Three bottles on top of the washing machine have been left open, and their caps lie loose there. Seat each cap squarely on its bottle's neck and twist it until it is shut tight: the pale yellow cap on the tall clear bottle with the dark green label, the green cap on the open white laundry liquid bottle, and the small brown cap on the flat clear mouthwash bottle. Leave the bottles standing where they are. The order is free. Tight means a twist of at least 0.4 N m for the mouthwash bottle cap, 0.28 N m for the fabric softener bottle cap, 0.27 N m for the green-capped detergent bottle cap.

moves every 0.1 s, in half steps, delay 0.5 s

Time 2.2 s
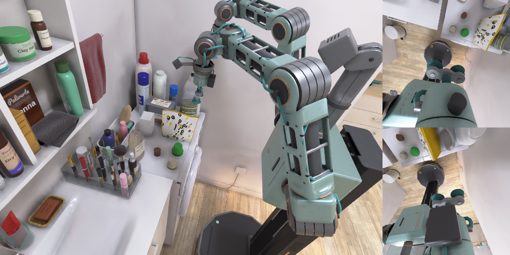C541 R543598499500600501522499598040e592544445 L523605416499600501522500598040e567549353

hold
R500494500 L500494500
R500480500e500482500 L500480500e500482500
R500464500e499464498 L500464500e500464500
R502452499e502454501 L502452499e502454499
R501446498e508454506 L501448498e507456502
R499450498e506456505 L500452500e505458503
R500460500e498460501 L500460500e498460501
R501472502e489462491 L500472500e491460497
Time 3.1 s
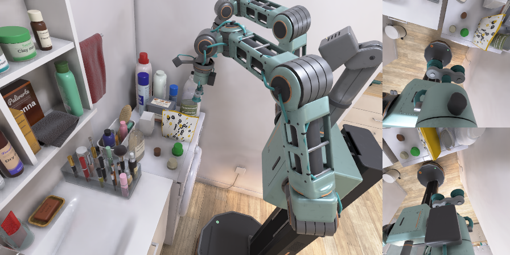C541 R542594499500600501522499598040e593540446 L522601416499600501522500598040e567546353

Re491478490 L500486500e493476496
hold
R499500498
hold
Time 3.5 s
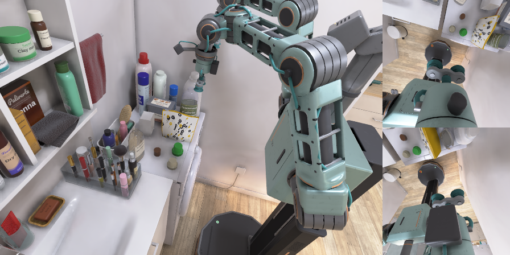C541 R543584499500600501522499598040e594531447 L523591416499600501522500598040e568537353

hold
L500500500
L498504499500502500500
L491512498501506498500
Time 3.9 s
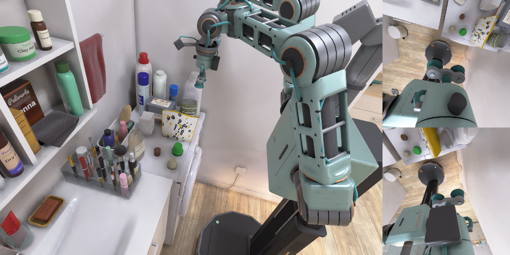C541 R542583499500600501522499598040e592528445 L522590416499600501522500598040e567534353

L485526498505512496500
L477540499507518494500
L473552500510522493500
L470566503516526489500
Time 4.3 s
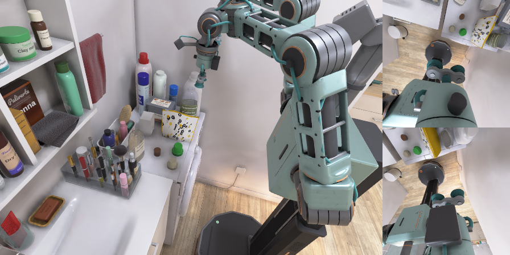C541 R543583499500600501522499598040e593528445 L523590416499600500522500598040e567534353

L472580504519530488500
L474592505526534488500
L482602509533536486500e413556444
L489606514542534486500
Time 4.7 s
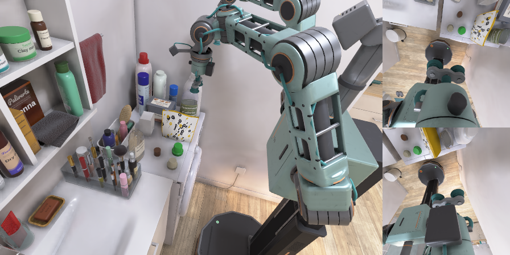C541 R543583499500600501522499598040e593528445 L518598416504600505534494594040e558536349

L500608515547530484500
L511606516554524484500
L522600517560518484500
L529590514566508483500
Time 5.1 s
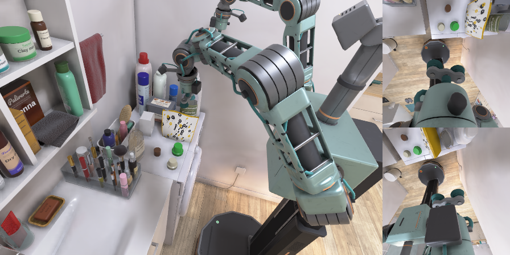C541 R543583499500600501522499598040e592528445 L513616418516597520553475581040e541546341

L534574509570498482500
L532558501570486483500
L524544491568474482500
L515532479561464482500
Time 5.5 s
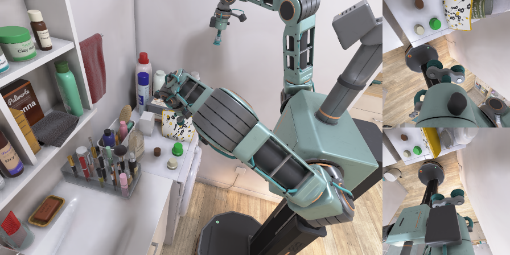C541 R543583499500600501522499598040e592528445 L514636421530585544561447559040e527560331

L503526462555454482500e518640397
L492522446549446481500e534638396
L481524428542438479500e549626398
L473526414532436480500e560606407
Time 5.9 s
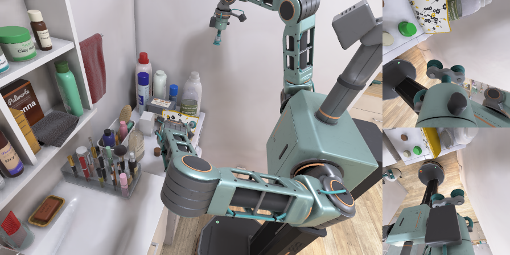C541 R542583499500600501522499598040e592528445 L520651422536551578552419528040e515588312

L471532402523434479500e566588414
L473538393514434477500e572572418
L477542386507438475500e574556426
L481546385501442477500e574544432
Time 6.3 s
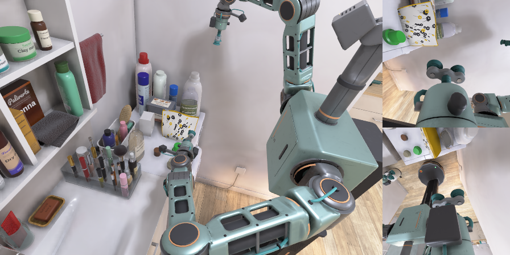C541 R543583499500600501522499598040e593528446 L520657413509514599534406510040e517616292

L487546387497446476500e570534442
L496544393493452477500e562522450
L501540404492458479500e555514459
L505534417493464483500e546510466
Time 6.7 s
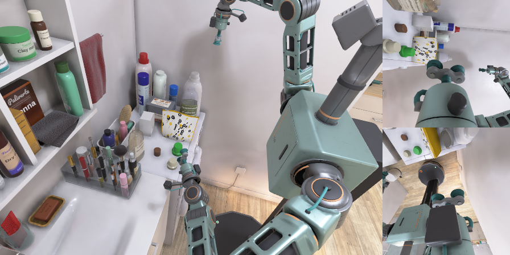C541 R543583499500600501522499598040e593528446 L513665389460504591511401509040e534637269

L507528431494472485500e536504475
L507522446494480487500e528500481
L505512467496486493500
L502506485
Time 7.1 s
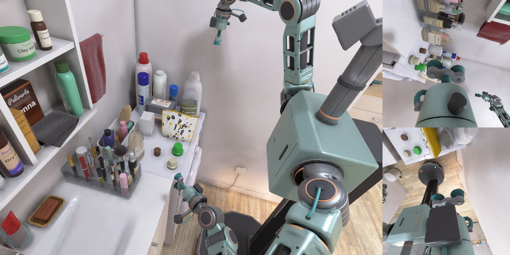C541 R543582499500600501522499598040e593528446 L512675366432516572491401514040e548641258

hold
hold
L500500500499500498500
hold
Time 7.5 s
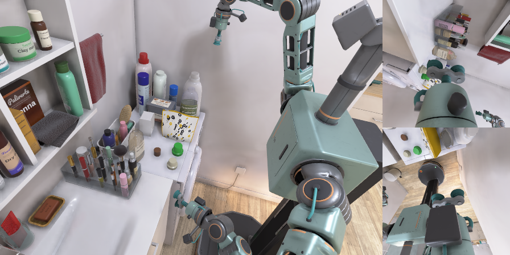C541 R543583499500600501522499598040e592528445 L513679355424525560480403515040e554642253

hold
R500500500e517492501
Re528488502
Re530488504
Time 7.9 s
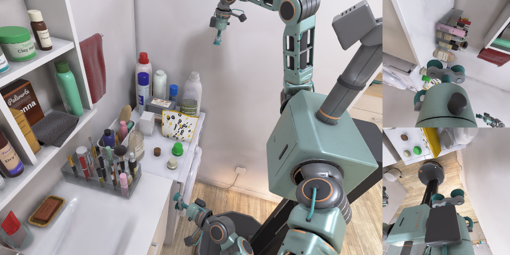C541 R543583499500600501522499598040e592528445 L513680354423526559480403516040e554642253

R499504496500498500500
R492516486500492500500
R479538471500484500500
R466562449500474500500
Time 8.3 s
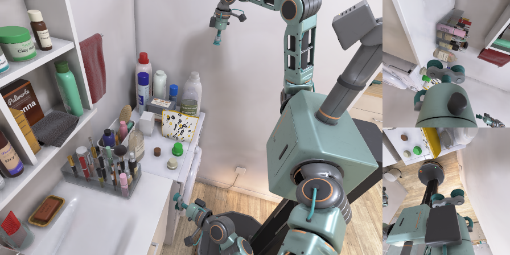C541 R542583499500600501522499598040e594528446 L513680354424526559479403516040e554641253

R457582433500464500500
R453592424500460500500e450530438
R450594423500460500500e465524452
R452596422501460502500e478516469
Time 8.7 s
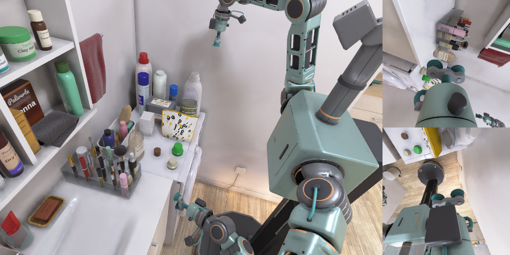C541 R541586496500600500516500599040e595527443 L513679354424526559479403516040e554641253

R455596426501460502500e485512486
R455598426500460500500e483512499
R455598426498462501500e476514511
R455600426499464502500e468516520
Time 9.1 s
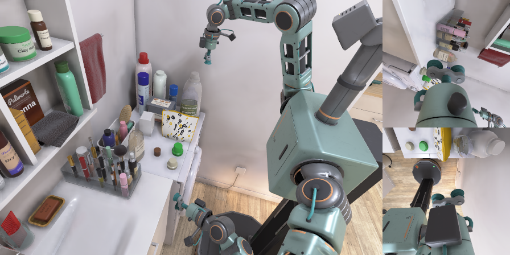C541 R532603483500600501492499600040e586532434 L513680354424526559479403516040e554641253

R456602428501466502500e460522526
R458602429501466502500e451530531
R459604431501468502500e443544525
R459606433499468502500e436554517
